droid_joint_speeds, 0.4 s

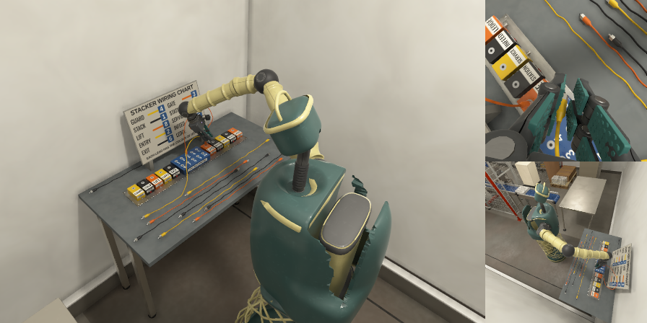R joints 120 33 30 78 -67 -83 3, 817 -461 1035, -26 -38 -89, -43 87 -25, 14. Torso joints 724. Base. Camera -263 829 2212, 42 -65 -63, -83 -55 1

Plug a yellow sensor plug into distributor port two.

[0.05, 0.09, 0.20, -0.02, 0.23, 0.44, 0.70, 1.00, 0.001, 0.000, 0.000, 0.000]
